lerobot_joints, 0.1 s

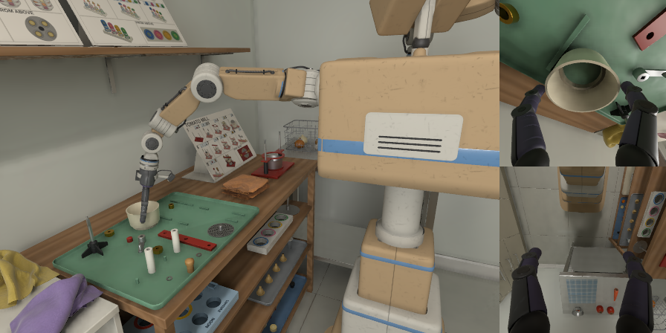R joints 141 -10 -100 90 -68 49 106, 283 15 329, 0 0 -100, 0 100 0, 126, tips 0 -74 146, 0 74 147. L joints 69 124 -141 60 -27 24 90, -230 770 59, -19 19 -96, -71 -71 0, 122, tips 0 69 146, 0 -69 147. Torso joints 543. Base. Camera -885 -7 518, 83 46 -33, 47 -88 -5
{"right_j1.pos": 140.7, "right_j2.pos": -10.3, "right_j3.pos": -100.5, "right_j4.pos": 89.8, "right_j5.pos": -67.6, "right_j6.pos": 49.0, "right_j7.pos": 105.6, "right_grip.pos": 100, "right_thumb_x.pos": 0.0, "right_thumb_y.pos": -74.4, "right_thumb_z.pos": 146.1, "right_index_x.pos": 0.0, "right_index_y.pos": 73.7, "right_index_z.pos": 146.7, "left_j1.pos": 68.9, "left_j2.pos": 123.6, "left_j3.pos": -141.0, "left_j4.pos": 59.5, "left_j5.pos": -26.6, "left_j6.pos": 24.5, "left_j7.pos": 90.0, "left_grip.pos": 96, "left_thumb_x.pos": 0.0, "left_thumb_y.pos": 69.4, "left_thumb_z.pos": 146.2, "left_index_x.pos": 0.0, "left_index_y.pos": -68.7, "left_index_z.pos": 147.0, "t1.pos": 543.1, "forward.pos": 0.0, "left.pos": 0.0, "turn_left.pos": 0.0}

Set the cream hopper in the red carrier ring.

{"right_j1.pos": 140.7, "right_j2.pos": -10.3, "right_j3.pos": -100.5, "right_j4.pos": 89.8, "right_j5.pos": -67.6, "right_j6.pos": 49.0, "right_j7.pos": 105.6, "right_grip.pos": 100, "right_thumb_x.pos": 0.0, "right_thumb_y.pos": -74.4, "right_thumb_z.pos": 146.1, "right_index_x.pos": 0.0, "right_index_y.pos": 73.6, "right_index_z.pos": 146.8, "left_j1.pos": 69.0, "left_j2.pos": 123.7, "left_j3.pos": -141.0, "left_j4.pos": 59.5, "left_j5.pos": -26.5, "left_j6.pos": 24.5, "left_j7.pos": 90.0, "left_grip.pos": 87, "left_thumb_x.pos": 0.0, "left_thumb_y.pos": 63.1, "left_thumb_z.pos": 146.3, "left_index_x.pos": 0.0, "left_index_y.pos": -62.5, "left_index_z.pos": 147.2, "t1.pos": 543.1, "forward.pos": -0.2, "left.pos": 0.0, "turn_left.pos": 0.0}
